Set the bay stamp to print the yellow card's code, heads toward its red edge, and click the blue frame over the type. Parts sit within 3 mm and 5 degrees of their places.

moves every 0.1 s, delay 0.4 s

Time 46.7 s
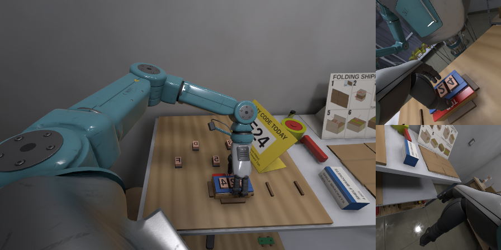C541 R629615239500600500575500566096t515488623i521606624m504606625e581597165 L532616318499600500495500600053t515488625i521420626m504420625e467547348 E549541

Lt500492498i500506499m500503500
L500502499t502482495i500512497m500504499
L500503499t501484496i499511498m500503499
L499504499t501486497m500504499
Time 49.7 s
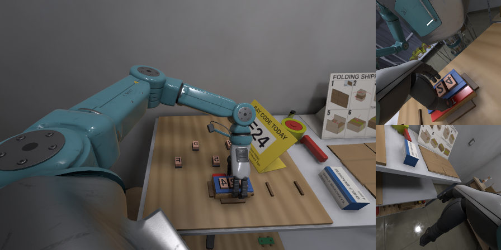C541 R629615239500600500575500566096t515488623i521606624m504606625e581597165 L532618318500600499495501600062t516491624i521415625m504415625e467549348 E549541

hold
Lt499494500i500505500m500505500
hold
Li500505500m500505500
Li500500501m500500501
Lt500495500i500499500m500499500
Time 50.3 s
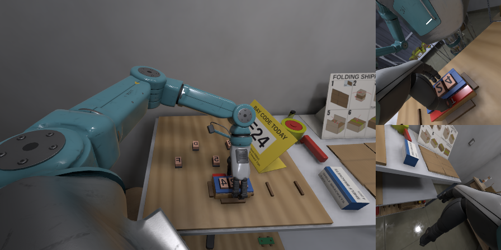C541 R629615239500600500575500566096t515488623i521606624m504606625e581597165 L532618318500600500495500600062t516492624i521415625m504415625e467549348 E549541

Lt500495500
Lt500495500
Lt500495500
Lt500495500
Lt500499500
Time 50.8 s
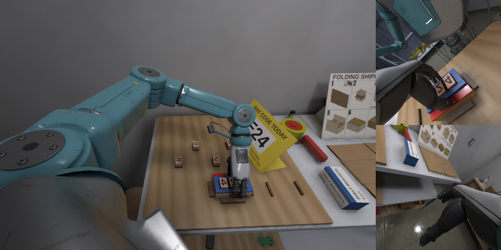C541 R629615239500600500575500566096t515488623i521606624m504606625e581597165 L532618318500600500495500600056t515489624i521418626m504418625e467549348 E549541

Lt500496500i500503500m500501500
Lt500492500i500506500m500503500
Lt500489499i500507499m500504499
hold
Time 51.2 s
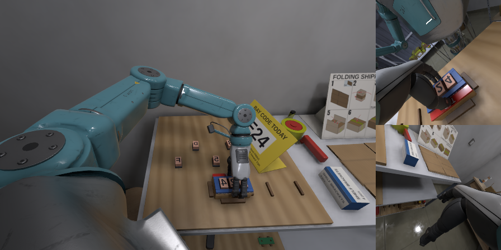C541 R629615239500600500575500566096t515488623i521606624m504606625e581597165 L532618318501600500495500600054t515487624i521418625m504418625e467549348 E549541

L499502500t501488499i500506500m500504500
L499500500
L500498500i499507500
L500498500499500499500m500504499e500497500
L500498499
hold
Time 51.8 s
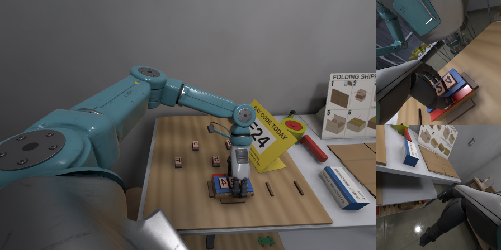C541 R629615239500600500575500566096t515488623i521606624m504606625e581597165 L532618318500600500495500600052t515486624i521419625m504419625e467549348 E549541

hold
hold
L500500500t500492499i500505499m500503499
L500501500t500497500i500502500m500501500
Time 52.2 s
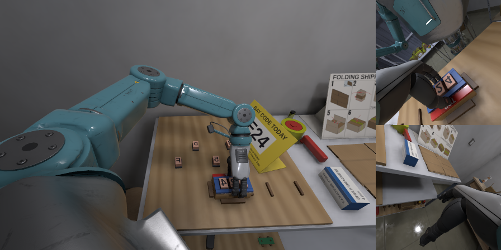C541 R630616239500600500575500566096t515488623i521606624m504606625e581597165 L532618318501600500495500600052t515486624i521419626m504419625e467549348 E549541

Lt500501500i500499500m500499500
Lt500501500i500499500m500499500
L500499501t500502500i500498500m500498500
L500497501t500502500i500498500m500498500
L500491500t500507500i500495500m500495500
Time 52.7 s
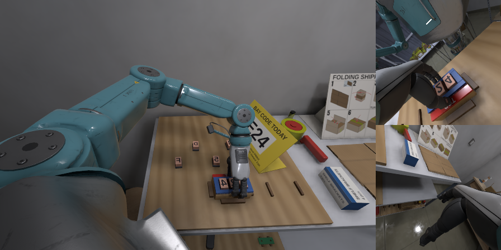C541 R630616239500600500575500566096t515488623i521606624m504606625e581597165 L532619318501600500495500600053t515486625i521418626m504418625e467549348 E549541

L499484500t500511500i500490500m500490500
L497473500t500511500i500491500m500491500
L492463500
L479457502e476479503
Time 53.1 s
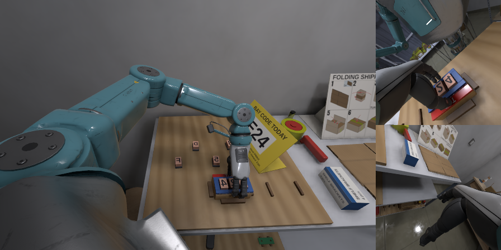C541 R630616239500600500575500566096t515488623i521606624m504606625e581597165 L532617318501600500495501600060t515490625i521415626m504415625e467548348 E549541

L466459503e464479502
L459470502
L459482502
L469491502
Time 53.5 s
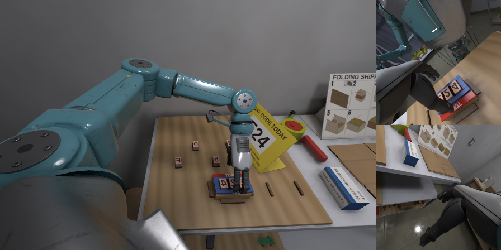C541 R629616239500600500575500566096t515488623i521606624m504606625e581597165 L527603318502600500495500600079t515500625i521406626m504406625e460542349 E549541

L480496502
L490499501
hold
hold
